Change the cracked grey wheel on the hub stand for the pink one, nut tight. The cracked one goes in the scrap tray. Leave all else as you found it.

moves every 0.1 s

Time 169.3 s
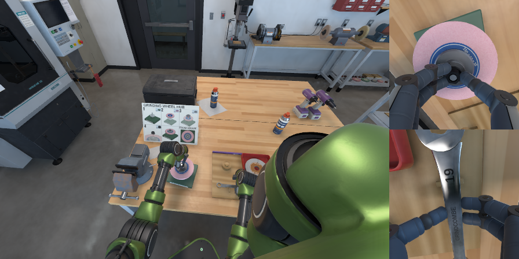C548 R563719330500600493491493401016t500483629i512516630m488516630e532656235 L480699357497600496561505579013t500517645i512487646m488486646e455645261

L501499498500568499500t500491497i500505498m500506498
L501499497500569499500
Rt500504499i500495498 L500499497500570499500
L500499497500570499500
L499499497500570499500
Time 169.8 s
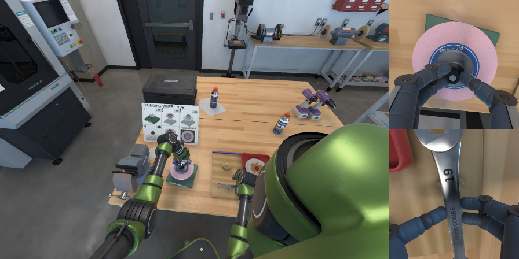C548 R563719330500600493491493401016t500483630i512516630m488516630e532656235 L481699357495600501597505478012t500516645i512487646m488486646e454636273

L498499497499569499500
L498499497499565500500
L498499497499546500500
Rt500506497i500495498m500496499
L499498498500508500500
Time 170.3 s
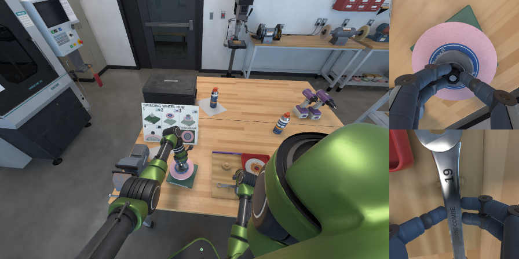C548 R563719329500600493491493401016t500483630i512516630m488516630e531656235 L481699356498600503560504420012t500516645i512487646m488486646e458621286

hold
hold
R497491501500495500500 L499499498500497500500t500494498i500504498m500505498
R494484503500490500500 L499499498500491500500t500498499i500501499m500502499
R491479506501484500500 L499499499500472500500t500501500i500499500m500499500
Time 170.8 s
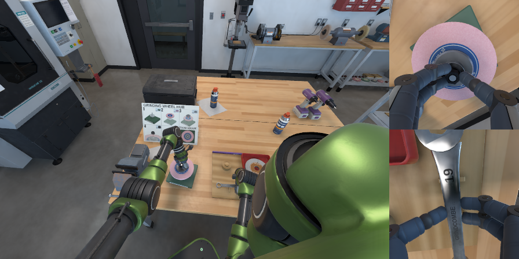C548 R562716330501600493498493400016t500483630i512516630m488516630e532656235 L481699356497600503564504423013t500516645i512487646m488486646e458621285

R489478507501480501500 L499499499501452501500t500502500i500498500m500498500
R488480507501478501500 L499499499501437500500t500503500i500496500m500497500
R487483506501477502500 L500499499501432500500
R487488505501477502500 L501499499500431499500
R487491505501477502500 L501499499500431499500t500501500
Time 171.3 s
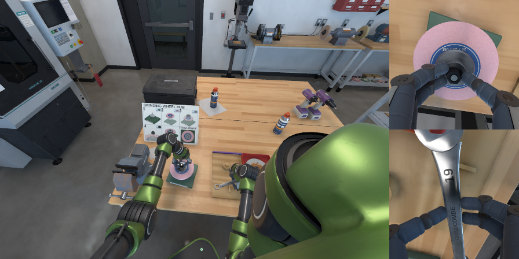C548 R557709334501600495531494405016t500483630i512516630m488516630e534657238 L481699357495600499600505506020t500520645i512483646m488483646e455636272

R487493505501477501500 L500499499501430499500
R486494504501477501500 L500499499501430500500t500497501i500502501m500504500
R486494504501478501500 L500499499501431500500i500503501
R486494504501478502500 L500498500501436500500t500496500m500504500
R487494505501477502500 L500499500502457499500t500499500i500500499m500499500
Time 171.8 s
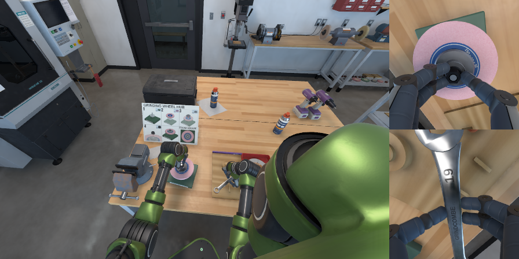C548 R551707336502600496561496421016t500483630i512516630m488516630e535658242 L480699358497600495548505587015t500518646i512485647m488486647e456645260

R487494504501477502500 L500499499501485499500t500496498i500502499m500501499
R486494504501477501500 L500500498500520500500t500494497i500504498m500505498
R486494504501478501500 L500499497500546500500
R486494504501477501500 L501499497500562500500m500504499
R486494504501477502500 L500499497500568499500t500494498
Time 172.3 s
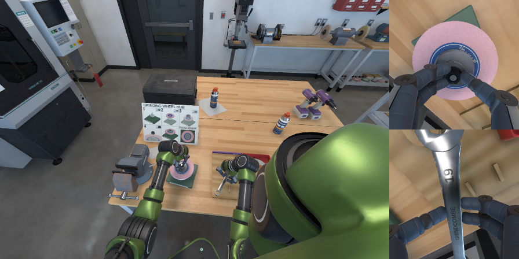C548 R545705339501600498585498447016t500483630i512516630m488516630e538659246 L481699357495600497581506558013t500517645i512487646m488487646e455644262

R486494504501477502500 L501499497500570499500t500493498i500504499
R486494504501478501500 L500499497500570499500t500492498m500504499
R487494504501478501500 L500499497500570499500i500505499
R486494504501477501500 L499499497499570499500i500505498
R486494504501477501500 L498499497499570499500t500492497m500505498
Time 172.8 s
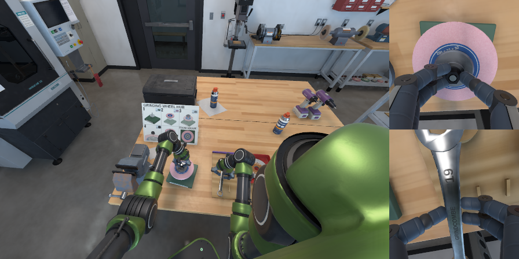C548 R540703341500600500597500475016t500483630i512516630m488516630e540660253 L481699357495600502595506469012t500516645i512487646m488487646e455633276

R487494504501478501500 L498499497499566499500t500494498i500504499m500503499
R489495504500482501500 L499499497499544500500t500498499i500501500m500501500
R491496503500485501500 L499498498499516500500t500500499i500499500m500499500
R494497501500491501500 L499499498499480500500t500502500i500497500m500497500
L499499499500454500500t500503500i500496500m500496500
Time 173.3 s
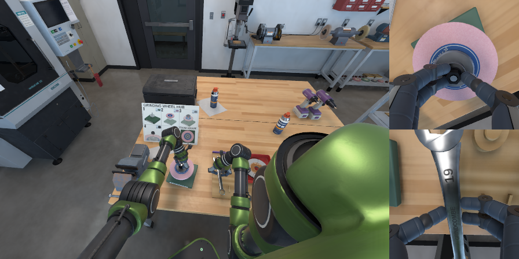C548 R535702343498600500600502502016t500483630i512516630m488516630e541660258 L481699357497600503573505432016t500519645i512485646m488485646e457623284

L500499498500438500500
L500498498500432500500i500498500
L500499498500431500500
L500499499500431499500i500498500m500498500
L500499499501431499500
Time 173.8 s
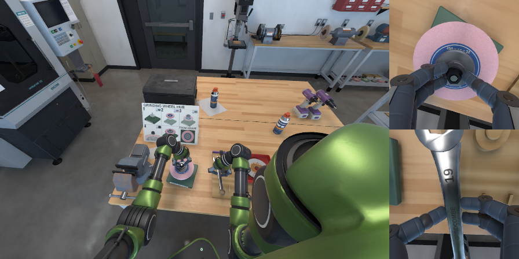C548 R535702343498600500600502502016t500483630i512516630m488516630e542660259 L481699357495600498596505526021t500520645i512482646m488482646e454639269

L500499499501431500500t500497501i500503501m500503501
L500499499501431500500t500496501
L500499499501435500500
L500499499502457499500t500495500i500505500m500505500
L500499499501485499500t500497499i500502499m500502499
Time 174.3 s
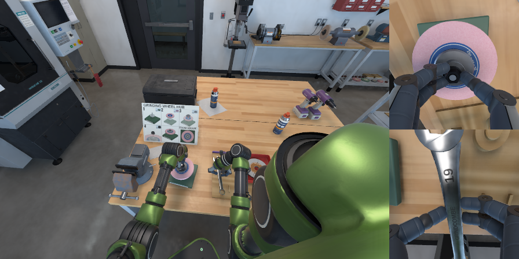C548 R535702343498600500600502502016t500483630i512516630m488516630e541660259 L480699357498600496544505590015t500517646i512485647m488485647e456646259

L500500498500520500500t500494497i500504498m500504498
L500500498500546500500t500493497i500505498m500505498
L501500498500562500500t500491497i500507498m500506498
L500499497500568500500t500490496i500508497m500506498
L500499497500570499500i500507498
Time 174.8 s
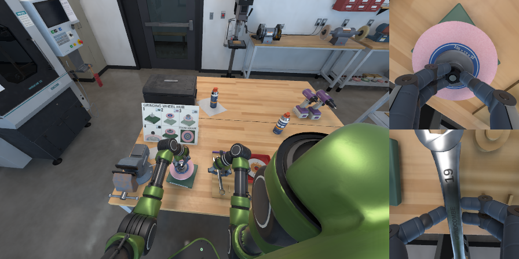C548 R535702343498600500600502502016t500483630i512516630m488516630e541660258 L481699357495600498591506540012t500516645i512487646m488487646e454643264

L500499497500570499500m500507498
L499499497499570499500
L499499497499570499500
L498499497499571499500
L499499497499567499500
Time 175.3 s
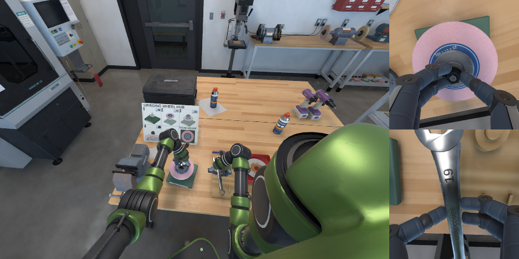C548 R535702343498600500600502502016t500483630i512516630m488516630e541660259 L481699357496600503581505442012t500517645i512488646m488488646e456629279

L499499497499547500500
L499499497499525500500
hold
hold
hold
L499499498500498500500t500490497
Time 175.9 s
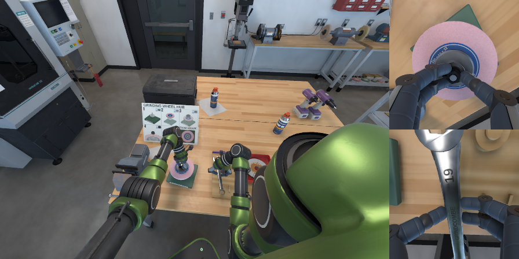C548 R535702343498600500600502502016t500483630i512516630m488516630e541660258 L481699356497600503559504419012t500516645i512488646m488488646e458620286

L500499498500491500500t500493498i500503499m500503499
L500499499500472500500t500499499i500497499m500497499
L500499499501452500500t500504500i500493500m500494500
Rt500506496i500496499 L499499499501438500500t500505500i500493500m500493500
L500499499501432500500i500494501
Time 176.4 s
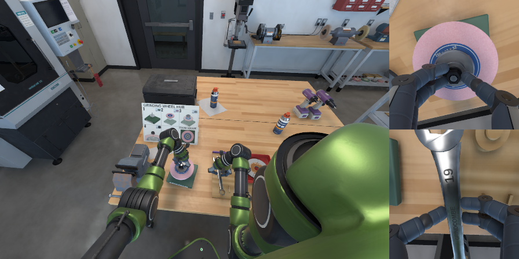C548 R535702343498600500600502502016t500483629i512516631m488516630e541660258 L481699357495600502589505455020t500519645i512483646m488483646e455630278

L500499499500431499500t500503500i500498500
L501499499500431499500t500501500i500499500m500499500
L500499499500431499500
L500499498501431500500t500496500i500504500m500504500
L500499498501431500500m500505500
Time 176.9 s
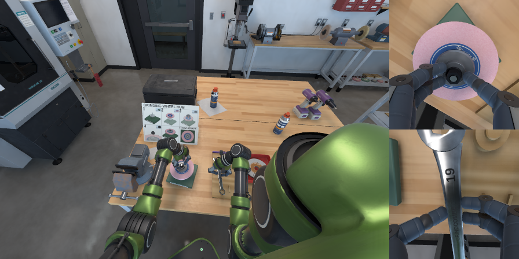C548 R535702343498600500600502502016t500484629i512516631m488516631e542660258 L480699357496600497584506555023t500521645i512481646m488481646e454643264

L500499499502435500500t500496500i500504500
L500499500502457499500t500496500i500505500m500505500
Rt500505498i500494497 L500499500501485499500t500496500m500505500
L500500498500520500500t500499500i500499500m500501500
L500500498500546501500t500491496i500506497m500508497
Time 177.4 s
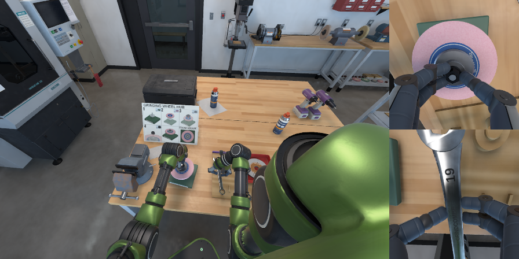C548 R535702343498600500600502502016t500484629i512516631m488516631e541660259 L480699357498600496548505588014t500517646i512486647m488485647e456646259

L500500498500562500500t500482491i500513494m500514493
L500500498500568499500t500476487i500518492m500518491
L500499497500570499500t500477488i500516493m500517492
L500499497500571499500
L499499497499571499500
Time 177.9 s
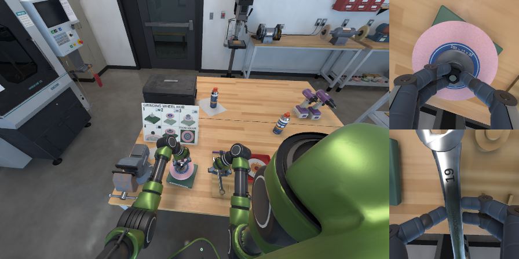C548 R535702343498600500600502502016t500484629i512516631m488516631e541660259 L481700357494600500599505511012t500516645i512487646m488486646e454639269

L499499497499571499500
L499499498499570499500
L499499497499566499500
L499499497499544500500t500483492i500511495m500512495
L499499498499517500500t500495498i500501499m500502499
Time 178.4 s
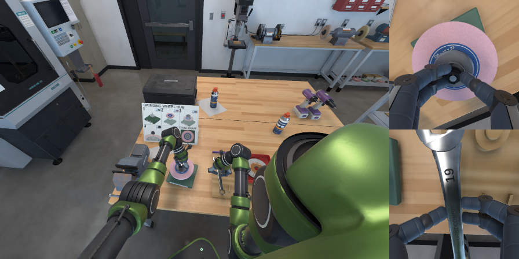C548 R535702343498600500600502502016t500484629i512516631m488516631e541660259 L481700357497600504566505425012t500516645i512487645m488486646e457622285

L499499498500487500500t500503501i500494501m500495501
L499499499500466500500t500505501i500493501m500493501
L500499499500453500500t500505501i500492502m500493501
L500499498500448500500t500502501i500503501m500503501
L501499498500447500500i500504500m500504500
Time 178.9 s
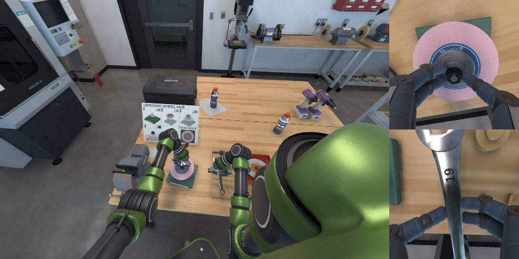C548 R535702343498600500600502502016t500484629i512516631m488516631e542660258 L481699357495600502592505461023t500521646i512481647m488481647e455631278

L500499498501451499500i500506500m500505500
L501500498500468499500t500495498i500503498m500504498
L500500498500490499500t500494498i500503499m500505498
L500500498500517500500
L500500498501536500500
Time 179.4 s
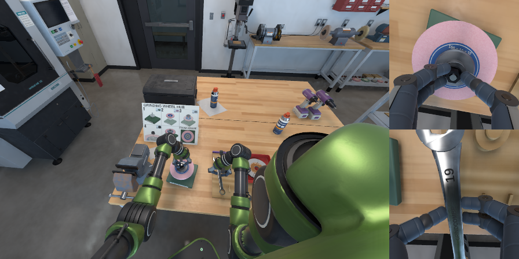C548 R536702343498600500600502502016t500484629i512516631m488516631e542660259 L481699357496600500600504500016t500518645i512486646m488482647e454637272

L500500498501548500500
L499499498500552500500t500495499i500504499m500504499
L498499497499553500500t500494498i500505498m500504499
L499499497499550500500t500493497i500505498m500505498
L499499497499535500500t500492497i500505498m500506498
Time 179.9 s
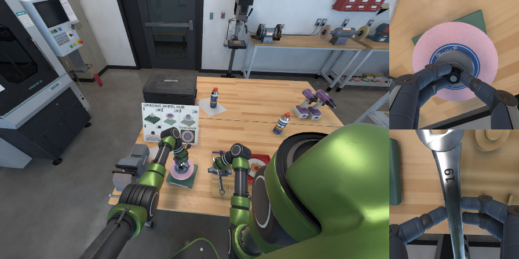C548 R535702343498600500600502502016t500484629i512516631m488516631e541660259 L481700357497600503571505430013t500517645i512488646m488486646e457624284

Lt500491497
L499499497500506500500t500490497i500506498m500507498
Lt500489496m500508497
Li500507497
Lt500488495i500508497m500509497
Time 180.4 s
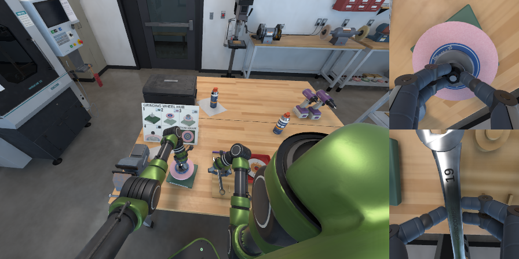C548 R535702343498600500600502502016t500484629i512516631m488516631e541660258 L481700356497600504559505419012t500516645i512487646m488486646e458620286

hold
Lt500487494i500509496m500510496
L499499498500497500500t500490496i500506497m500507497
L499499498500492500500t500498499i500499499m500500499
L499499499500474500500t500504501i500494501m500495501
L499499499500455500500t500499500i500500501m500501500
